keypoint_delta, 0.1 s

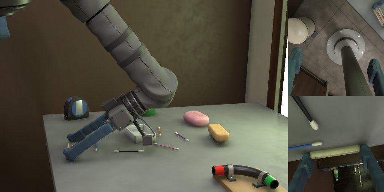R -165 385 1044, -81 58 -6, 8 0 -100, 89. L -372 116 1087, 0 100 0, 74 0 -67, 124. Camera 405, 0 24 97, 100 -1 0

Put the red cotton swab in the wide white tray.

R512467501501511475521512489 L500500500
